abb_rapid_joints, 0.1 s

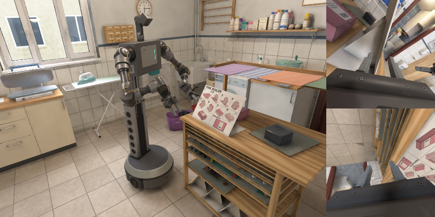R joints 36 34 -43 113 -83 -58 -42, 529 -217 1006, 53 11 -84, 4 99 16, 50. L joints 26 39 -79 101 31 -15 72, 543 130 990, 83 -52 -20, -37 -78 50, 45. Torso joints 926. Base. Camera 1207 -1344 1609, -53 75 -40, 83 56 -6
T_ROB_R: MoveAbsJ [36.4,34.1,-42.6,112.5,-83.0,-57.9,-42.2], vmax, fine, tool0;
T_ROB_R: g_MoveTo 50.3;
T_ROB_L: MoveAbsJ [26.4,39.3,-79.3,100.9,31.3,-14.7,71.6], vmax, fine, tool0;
T_ROB_L: g_MoveTo 45.0;
Set_torso [926.2];
Set_base [0.0,0.0,0.0];

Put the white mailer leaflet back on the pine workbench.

T_ROB_R: MoveAbsJ [36.5,34.1,-42.6,112.6,-83.1,-57.9,-42.1], vmax, fine, tool0;
T_ROB_L: MoveAbsJ [23.0,45.2,-79.1,110.2,33.9,-16.0,68.7], vmax, fine, tool0;
T_ROB_L: g_MoveTo 60.0;
